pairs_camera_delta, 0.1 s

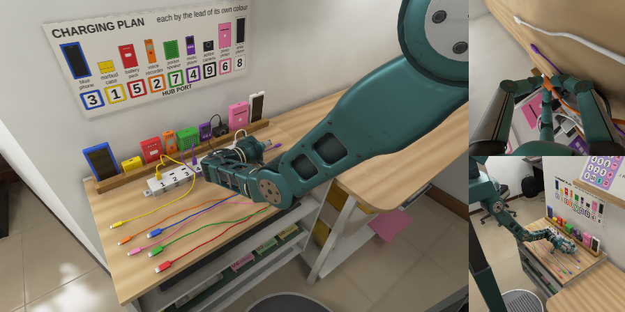R 83 -34 870, 34 -19 92, -86 33 39, 15, tips 0 -16 152, 14 8 152, -14 8 153. Base. Camera 592, 1 -74 -67

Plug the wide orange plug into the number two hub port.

position x=-1 y=-1 z=+2 rotation rx=-0.1 ry=+0.0 rz=+0.0 grip=-15 thumb thumb_x=+0 thumb_y=-1 thumb_z=+0 index index_x=-5 index_y=-3 index_z=-3 middle middle_x=+6 middle_y=-3 middle_z=-3 | base forward=+0 left=+0 turn_left=+0.0
